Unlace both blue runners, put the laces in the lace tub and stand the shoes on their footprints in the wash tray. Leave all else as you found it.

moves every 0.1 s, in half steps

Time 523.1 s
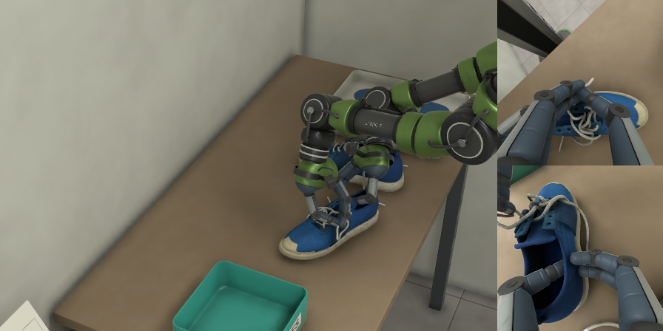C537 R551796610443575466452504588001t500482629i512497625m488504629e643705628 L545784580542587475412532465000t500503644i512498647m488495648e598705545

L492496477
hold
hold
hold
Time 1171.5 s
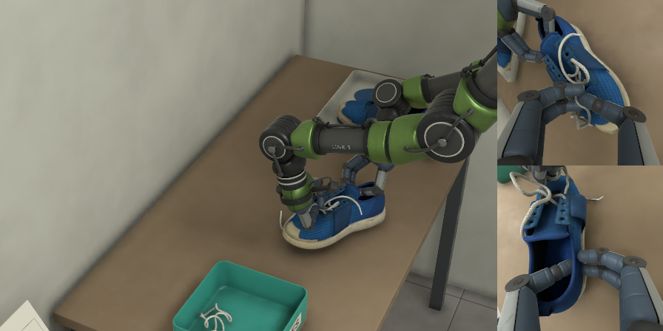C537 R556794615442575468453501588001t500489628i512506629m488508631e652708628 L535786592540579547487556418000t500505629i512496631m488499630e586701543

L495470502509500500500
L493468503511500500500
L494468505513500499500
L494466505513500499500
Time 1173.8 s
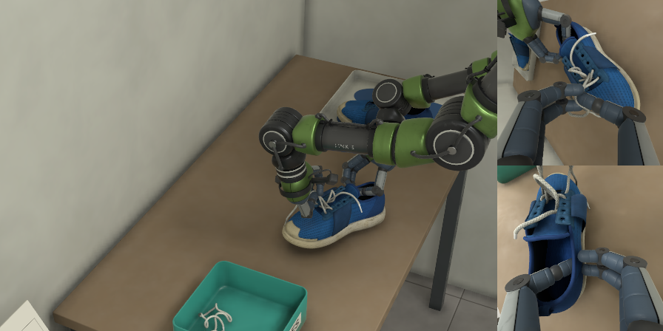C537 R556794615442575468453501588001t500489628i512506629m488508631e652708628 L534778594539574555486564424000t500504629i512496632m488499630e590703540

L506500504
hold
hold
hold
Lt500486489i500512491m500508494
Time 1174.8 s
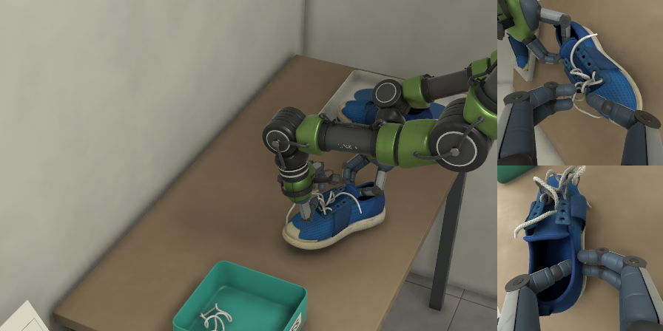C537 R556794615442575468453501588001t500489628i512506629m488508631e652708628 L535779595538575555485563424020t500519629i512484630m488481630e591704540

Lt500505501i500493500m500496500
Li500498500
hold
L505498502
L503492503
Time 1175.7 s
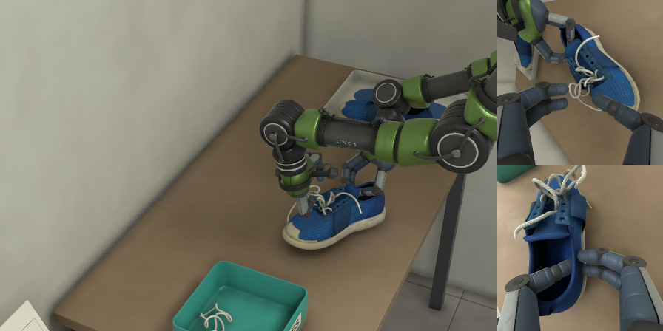C537 R556794615442575468453501588001t500489628i512506629m488508631e652708628 L533773593538575555485563424031t500524630i512477630m488477630e591704539

L486466478
hold
hold
hold
hold
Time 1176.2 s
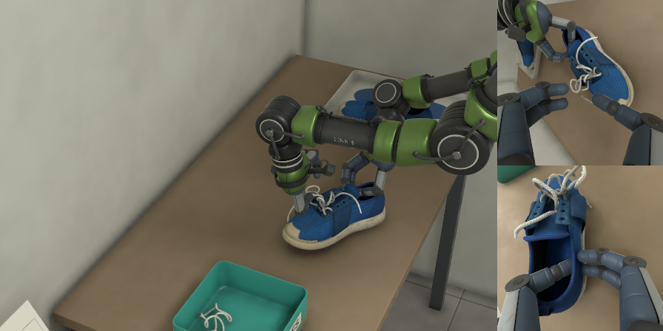C537 R556794615442575468453501588001t500489628i512506629m488508631e652708628 L531770591538575555485563424031t500524630i512477630m488477630e591704538

L499504503504514505500t500491500i500508500m500508500
L498508505509530509500t500498499i500501500m500501500
L497512508512540512500t500492496i500506498m500506498
L497514508513544514500t500495500i500505500m500505500
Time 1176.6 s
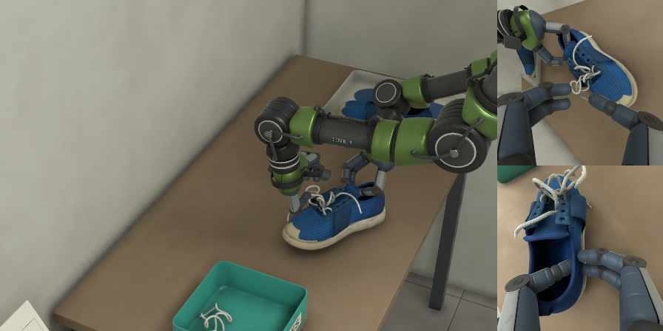C537 R556794615442575468453501588001t500489628i512506629m488508631e652708628 L531771591543574552471566430020t500519628i512481630m488481630e590703539

L498514510513546514500t500496501i500504501m500504501
L498514510514546516500t500497502i500504501m500504501
L498514510514546516500t500497499i500503499m500503499
L497516508514546516500t500490494i500508496m500508496
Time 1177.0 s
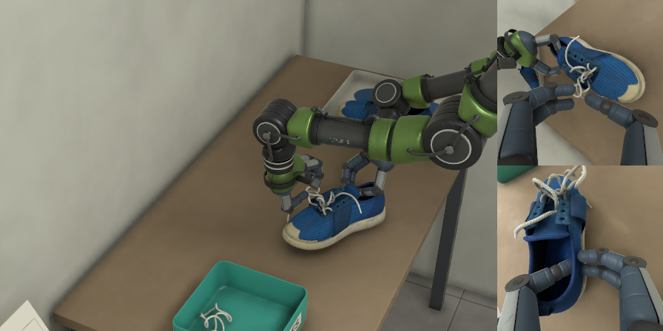C537 R556794615442575468453501588001t500489628i512506629m488508631e652708628 L530774592549574546450567446011t500514629i512486630m488486630e588703540

L495516509514546516500t500497499i500502499m500502499
L495514509514546516500t500495498i500504499m500504499
L498514510514544516500t500505503i500498502m500498502
L498514510513544514500i500498502m500498502
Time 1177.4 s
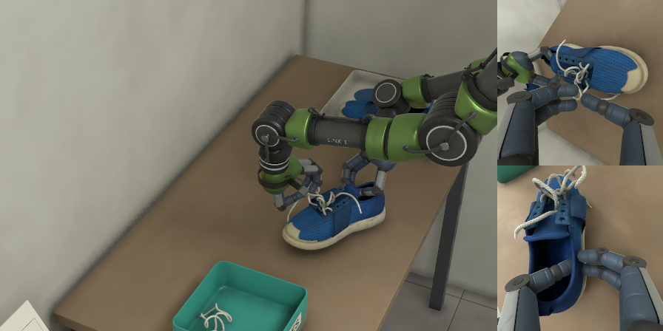C537 R556794615442575468453501588001t500489628i512506629m488508631e652708628 L529777594554575538433566466005t500511627i512489629m488489629e587702541

L500514509513544514500
L498514510514546516500
L498514510514546516500t500501501
L498514510514546516500
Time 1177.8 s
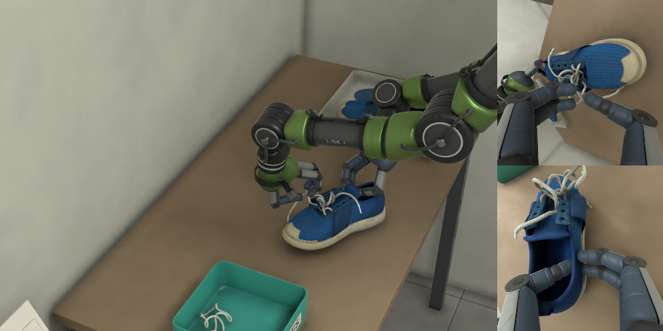C537 R556794615442575468453501588001t500489628i512506629m488508631e652708628 L529779595557577530422562489010t500514629i512487631m488487631e585701542

L500516509513542514500
L504518509510538513500
L511522510509526509500
L518528511505516506500
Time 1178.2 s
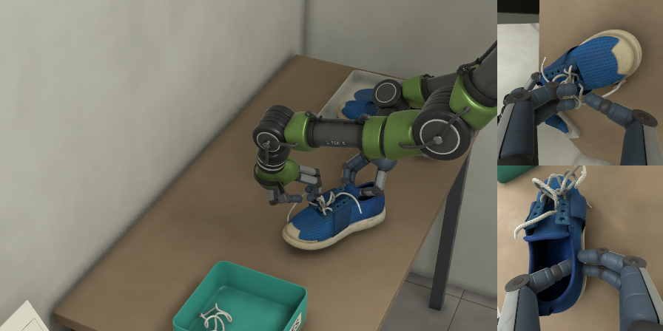C537 R556794615442575468453501588001t500489628i512506629m488508631e652708628 L529782596557579523418557507010t500515630i512487631m488487631e584700543

L525532511
L526534510
L519524509
hold
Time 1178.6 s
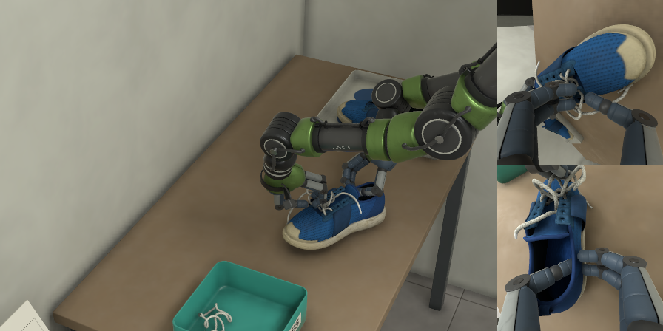C537 R556794615442575468453501588001t500489628i512506629m488508631e652708628 L533787597557579523418556511010t500515630i512487631m488487631e586700544

L505504502500500500500
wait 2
Lt500496500i500504500m500504500
Lt500495500i500505500m500505500
Lt500495500i500505500m500505500
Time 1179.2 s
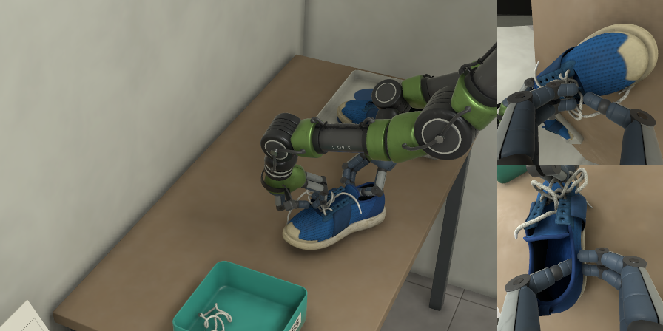C537 R556794615442575468453501588001t500489628i512506629m488508631e652708628 L533788598557579523418556511005t500512630i512490631m488490631e586700544

Lt500495500i500505500m500505500
Lt500495500i500505500m500505500
Lt500495500i500505500m500505500
Lt500494500i500505500m500506500
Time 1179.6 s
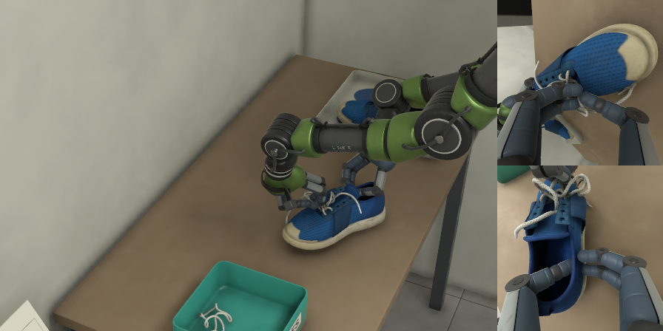C537 R556794615442575468453501588001t500489628i512506629m488508631e652708628 L533788598557579523418556511000t500507630i512495631m488493632e586700544

Lt500494499i500505500m500506499
Lt500492495i500505497m500507496
Lt500486489i500510493m500513492
Lt500481484i500514490m500517489
hold
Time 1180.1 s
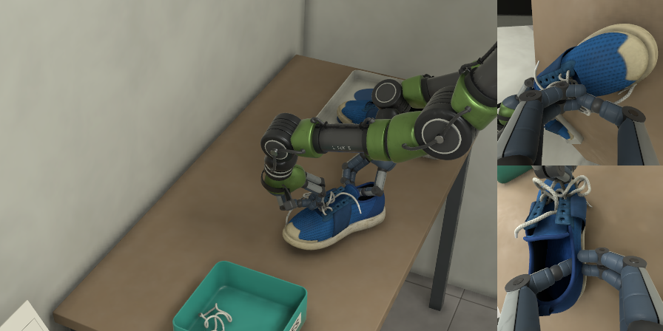C537 R556794615442575468453501588001t500489628i512506629m488508631e652708628 L533788598557579523418556511000t500503629i512500629m488497631e586700544

Lt500484487m500514490
Li500511493
hold
Lm500514491
hold
L502496499
L502494499
L501490497
L499486498
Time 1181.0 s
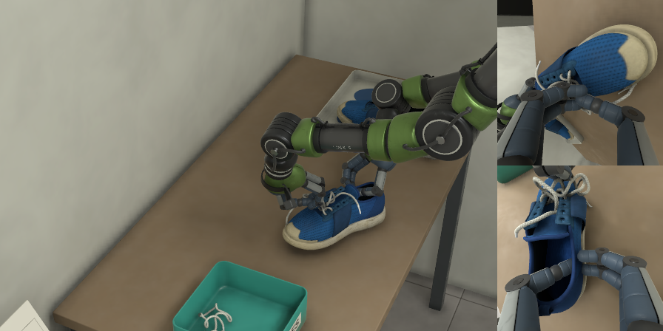C537 R556794615442575468453501588001t500489628i512506629m488508631e652708628 L533787597557579523418556511000t500503628i512500629m488497631e586701544

L498482496
L498478495501498502500
L498474490503494503500
L497472488506488504500
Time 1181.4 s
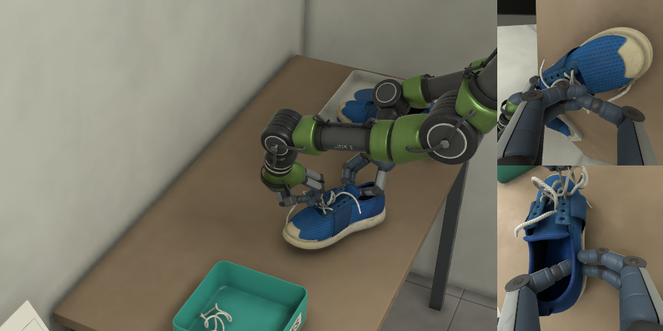C537 R556794615442575468452501588001t500489628i512506629m488508631e652708628 L532784596556579524417555510000t500503629i512500629m488497631e588702543

L497472488508486503500
L495470489508484503500
L494468487508484503500
L494468487508486503500
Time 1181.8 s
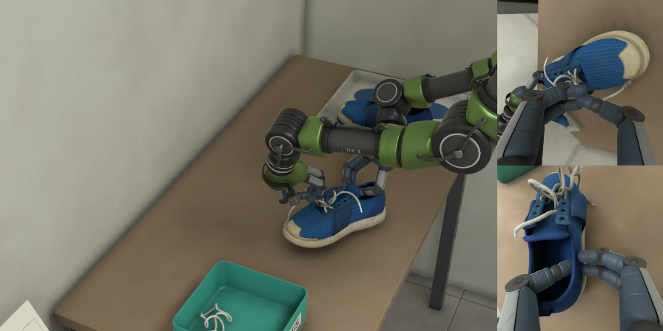C537 R557794615441574468452500588001t500489628i512506629m488508631e652708628 L532780595552579532416553505000t500503628i512500629m488498631e592704539

L496476491505490502500
hold
L497490497
hold
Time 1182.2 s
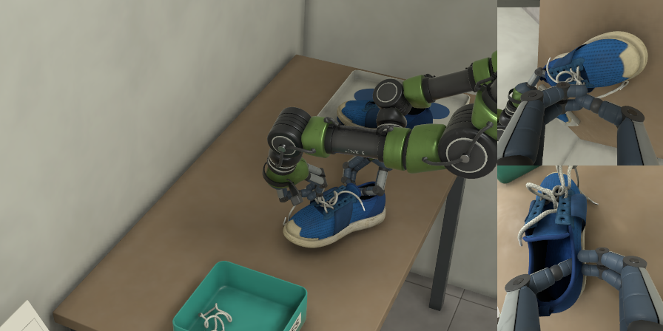C537 R557794615441574468452500588001t500489628i512506629m488508631e652708628 L532778594551579535415553503000t500503629i512500629m488498631e594705537

hold
hold
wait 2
L498494496
L498490496500498500500
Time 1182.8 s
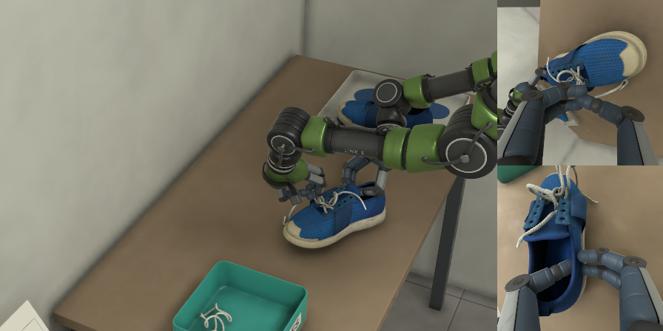C537 R557794615442574468452500588001t500489628i512506629m488508631e652708628 L531777594550579535415553503000t500503629i512500629m488498631e594705537

L499484492500496500500
L498478490
L496474486500496500500
L493468485500494500500
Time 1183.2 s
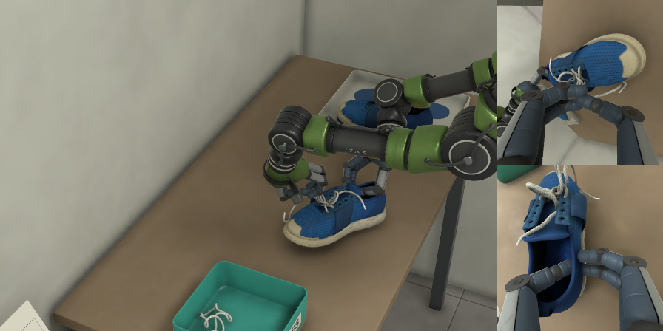C537 R557794615441574468452500588001t500489628i512506629m488508631e652708628 L532775593550579536415553501000t500503629i512500629m488498631e595706536

L493464484500494500500
L490462483500492500500m500513490
L489460481
L489460481500494500500t500484487
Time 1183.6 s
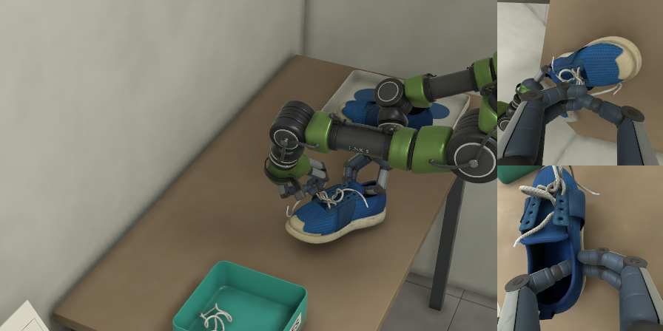C537 R557793615441574467451500587001t500489627i512506628m488508631e653708628 L532772591549579537416554498000t500503629i512500629m488498632e597706535

L489466485
L489476490500496500500
L493486494
hold
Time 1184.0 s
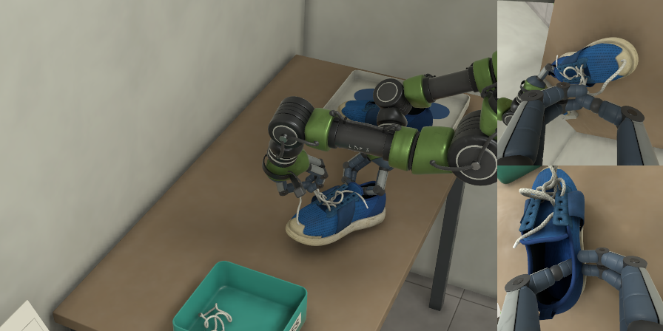C537 R557794615441574467452500588001t500489627i512506629m488508631e652708628 L531768589549579538416554496000t500503629i512500629m488498632e597707534

hold
hold
hold
hold
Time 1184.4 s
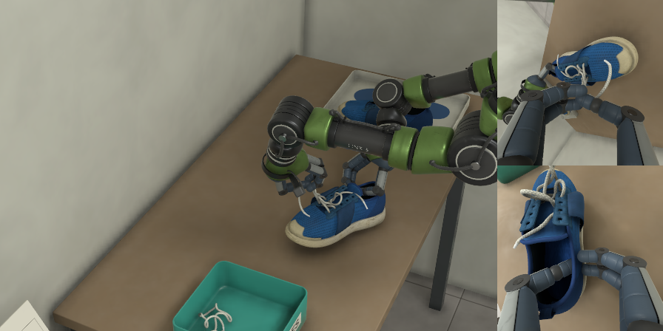C537 R557794615442575468452500588001t500489628i512505629m488508631e652708628 L530768588548579539416554496000t500503629i512500629m488498632e597707534

L499492498
L498488496
L499482494500498500500
L498478490
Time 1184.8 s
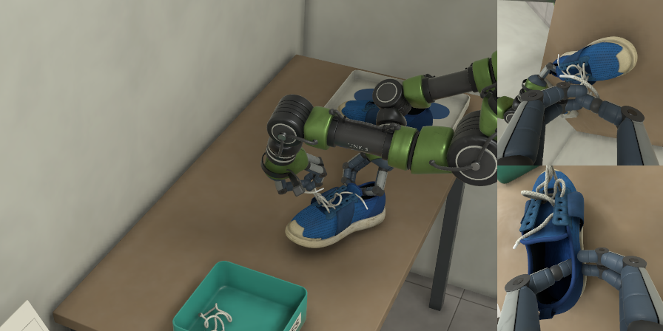C537 R557794615442575468452500588001t500489628i512505629m488508631e652708627 L530766588548579539416554496000t500503629i512500629m488498632e597707534

L497472488500496500500
L495468485501496502500
L494464483501496502500
L495462480500496500500
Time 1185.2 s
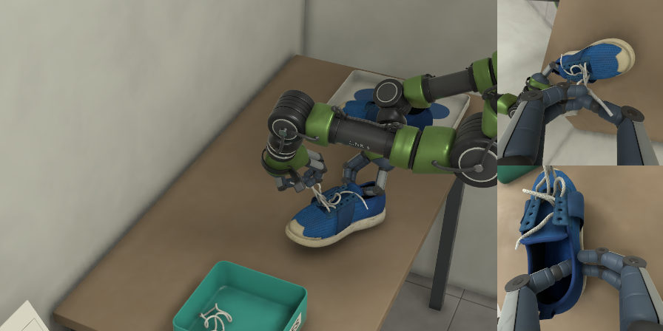C537 R557794615442574468452500588001t500489628i512505629m488508631e652708628 L530763586547579540416553494000t500503629i512500629m488498632e598707533

L494460481502496499500
L494460481502494499500
L495470485
L498482490500498500500
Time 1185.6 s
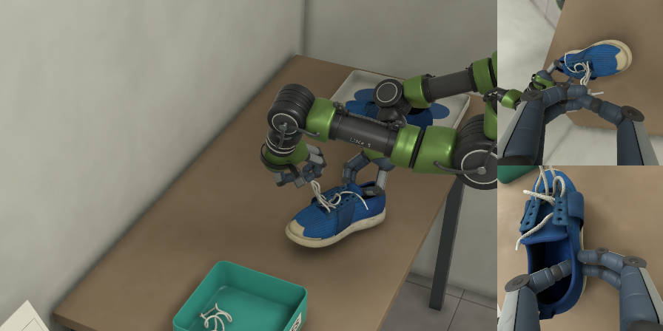C537 R557794615442574468452500588001t500489628i512505629m488508631e652708628 L529758583546578541416554493000t500503629i512500629m488498632e599707532

hold
hold
hold
hold
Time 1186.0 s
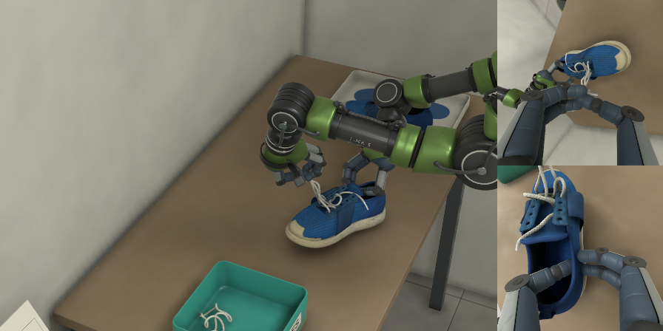C537 R557794615442575468452500588001t500489628i512505629m488508631e652708628 L528756583546578541416554492000t500503629i512500629m488498632e599707532

hold
L504500498498498501500
L507506497495496504500
L513512494492492506500
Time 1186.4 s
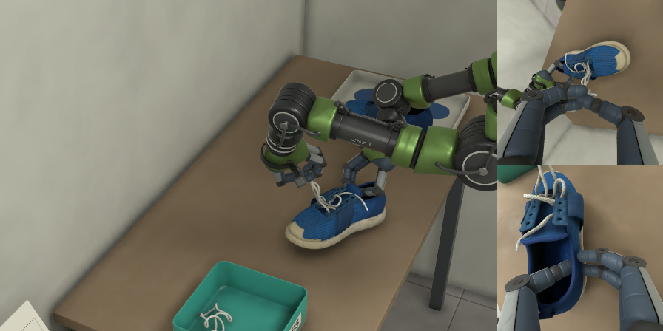C537 R556794615442575468452501588001t500489628i512505629m488508631e652708628 L529757582545579541416553491000t500502629i512500629m488498632e599707532

L517516490488490508500
L521522488486486508500
L522524486484486509500
L524526485485484511500
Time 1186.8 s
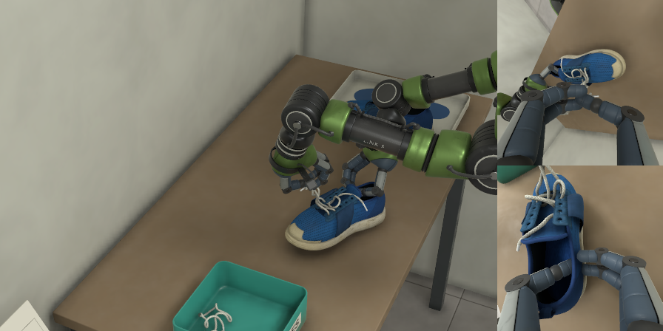C537 R556794615442575468453501588001t500489628i512505629m488508631e652708628 L531760580539584539414548482000t500502629i512500629m488498632e604709530

L524526485485486511500
L517520490488490508500
L511510495
L506504499496498502500
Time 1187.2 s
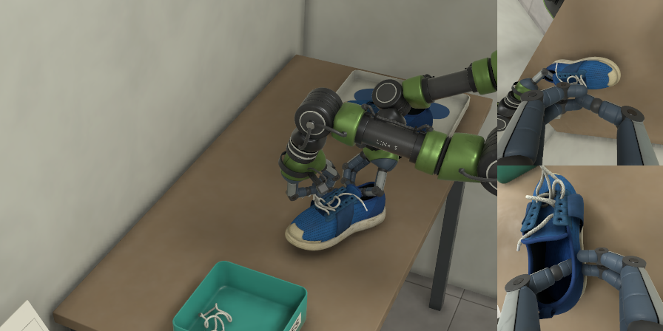C537 R556794615442575468453501588001t500489628i512505629m488508631e652708628 L534764578533588535414543473000t500502629i512500629m488498632e610710529

hold
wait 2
Lt500488489i500508494m500511491
Lt500501496i500495499m500497497
Lt500515500i500480501m500482500
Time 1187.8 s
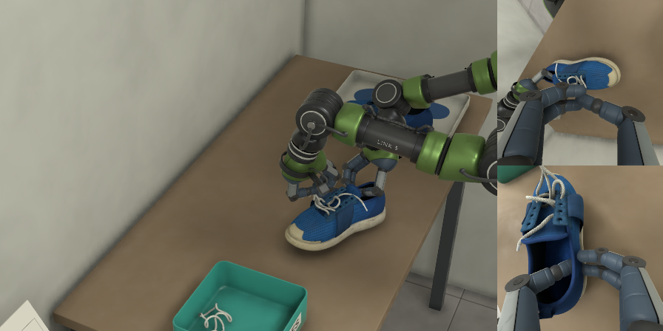C537 R556794615442575468453501588001t500489628i512505629m488508631e652708628 L534764578533588535414543473000t500503627i512498629m488497630e610710529

L502500504t500520502i500476502m500477501
Lt500521503i500480502m500477501
Lt500514502m500488500
Li500495500m500496500
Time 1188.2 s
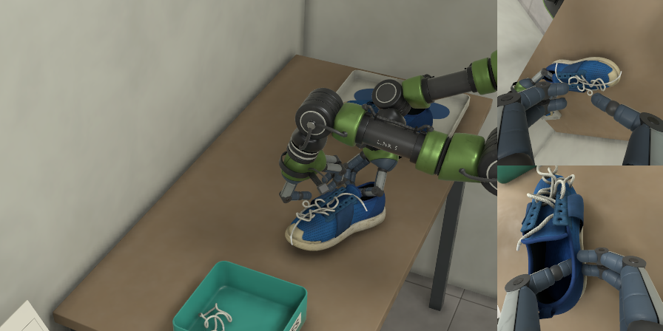C537 R556794615442575468453501588001t500489628i512505629m488508631e652708628 L534764578533588535414543473030t500524630i512477631m488475631e610710529

Lt500503500
hold
L505498502
L507490501
L509476500
L500470504497494499500
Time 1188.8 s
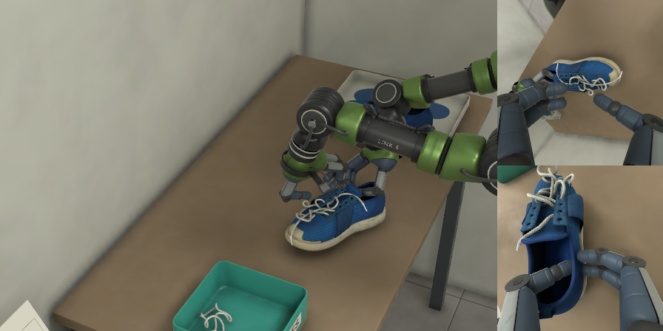C537 R556794615442575468453501588001t500489628i512505629m488508631e652708628 L534763578533588535414543473035t500526630i512475631m488475631e610710529

L487474515495486498500
L470494531492476497500
L459516551489466494500
L462526552487468495500
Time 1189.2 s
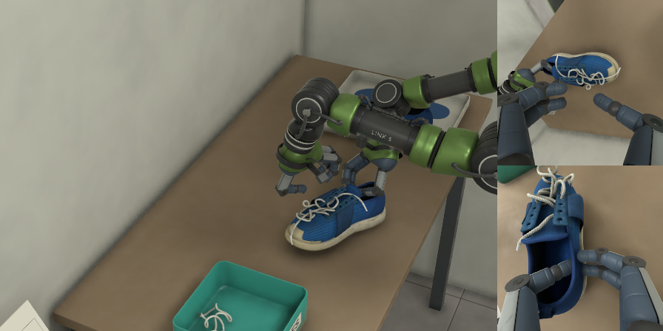C537 R556794615442575468453501588001t500489628i512505629m488508631e652708628 L530761582530589535418543463035t500526630i512475631m488475631e606709532

L475520537490476498500
hold
hold
hold
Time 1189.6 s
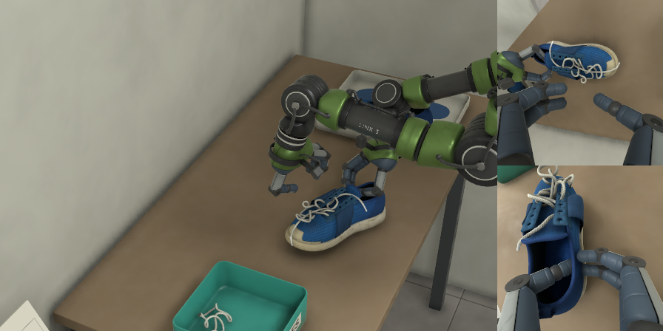C537 R556794615442575468453501588001t500489628i512505629m488508631e652708628 L527764586528590534423542453035t500526630i512475631m488475631e601708535

L503500501500500500500
hold
L502504505500498500500t500496500i500504500m500505500
L502526519494488501500t500495500i500505500
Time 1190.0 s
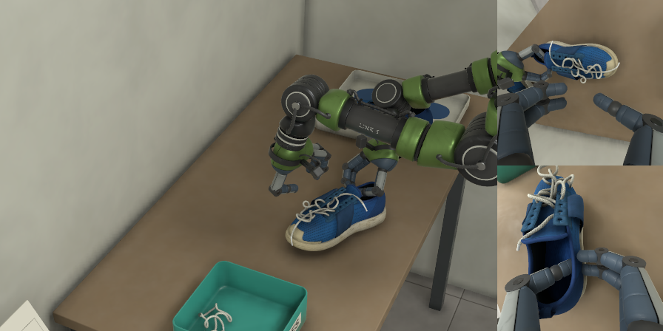C537 R556794615442575468453501588001t500489628i512505629m488508631e652708628 L527764586528590534423542452034t500526630i512475631m488475631e601708535

L505552535488474503500t500495500i500505500m500506500
L509572549484464503500t500495500i500505500m500505500
L509578553483460506500t500496498i500503499m500504499
L510576551483464506500t500497500i500503500m500502500
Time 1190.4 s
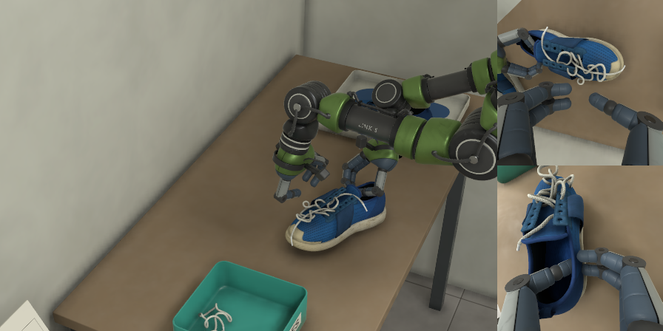C537 R556794615442575468453501588001t500489628i512505629m488508631e652708628 L528773592522592532432538438021t500520629i512481631m488482631e600707539

L508570542485470505500t500495497i500504498m500504498
L508562533490480502500t500501501i500500501m500501500
L509552525495488502500t500501501i500500501m500499500
L508546518i500499501m500498501
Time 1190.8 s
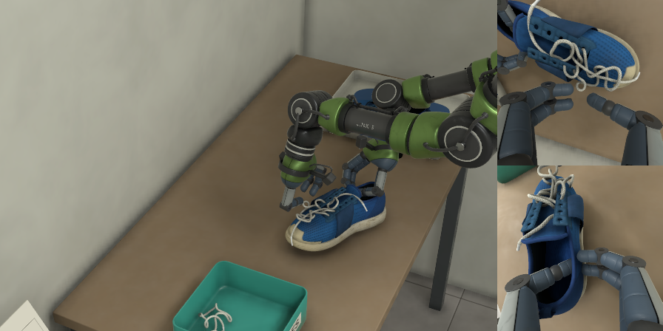C537 R556794615442575468453501588001t500489628i512505629m488508631e652708628 L528784598516595528440532427018t500518629i512483631m488484630e596705544

L508540514
L506528508
hold
L503506503
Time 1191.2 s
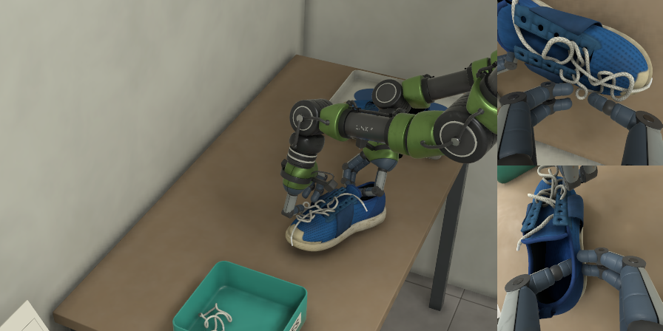C537 R556794615442575468453501588001t500489628i512505629m488508631e652708628 L529790600515595528441531426019t500519630i512483631m488482631e595704546

hold
hold
hold
Lt500495500i500505500m500505500
hold
